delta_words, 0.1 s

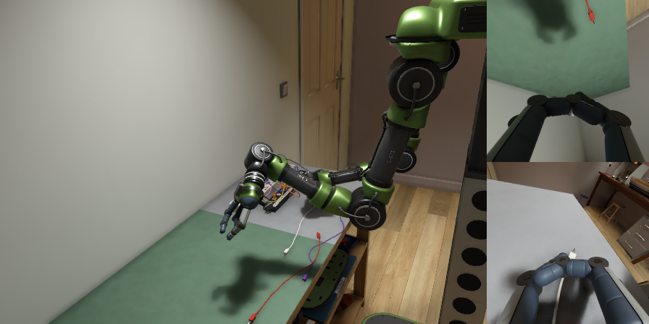R 342 807 1493, 74 50 45, 64 -35 -68, 0, tips 0 -8 147, 12 -21 98, -12 12 145. L -79 586 899, -53 77 -34, 32 -19 -93, 0, tips 0 18 145, 12 21 97, -12 -20 147. Base. Camera 1624, -3 39 92, 100 7 0

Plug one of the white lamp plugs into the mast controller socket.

R left 5 up 32 near 1 tipaway 1 cw 2 tipleft 3t500513495i500500499m500480491 L right 0 open 1t500501500i500500501m500500500 B500500500
